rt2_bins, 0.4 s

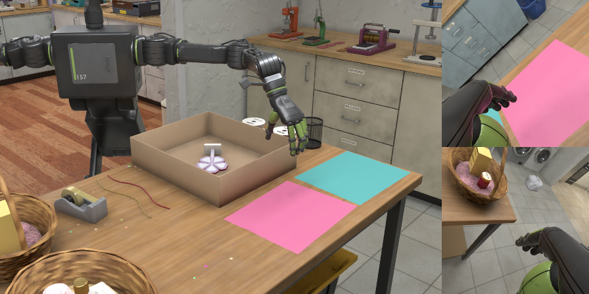R 397 -310 244, 0 0 -100, 100 0 0, 96, tips 15 -12 123, 21 106 124, 4 106 125, -13 107 122, -28 104 102. L 508 620 164, -9 -8 -99, -77 -63 12, 91, tips 15 7 124, 21 -99 126, 4 -99 125, -13 -100 122, -28 -99 105. Camera 1760 454 699, -92 0 -40, 0 100 -1

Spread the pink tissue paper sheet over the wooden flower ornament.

0 128 128 128 128 128 128 0 128 128 128 128 128 128 128 128 128 128 128 128 128 128 128 153 172 81 135 109 149 0 128 130 127 128 124 127 128 124 128 128 125 127 128 126 127
